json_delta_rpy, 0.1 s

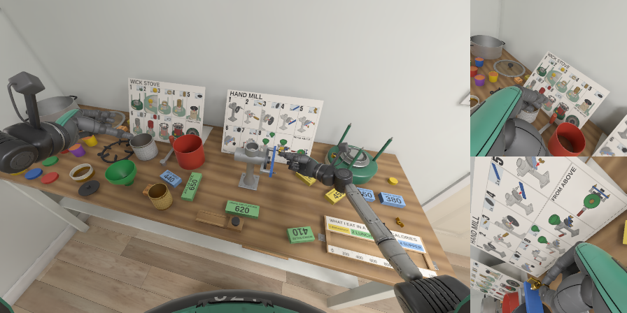R 577 -185 150, 32 94 5, 79 -24 -57, 0, tips 16 41 123, 17 55 124, 7 45 63, -10 43 56, -21 41 51. L 468 302 367, 58 -58 -57, -71 -70 -1, 96, tips 15 12 123, 21 -106 124, 4 -106 125, -13 -107 122, -28 -104 102. Base. Head 0 46. Camera 81 0 649, 70 0 -72, 0 -100 0

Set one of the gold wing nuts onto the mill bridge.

{"right": {"position": {"x": 0.1, "y": 2.1, "z": -0.2}}}
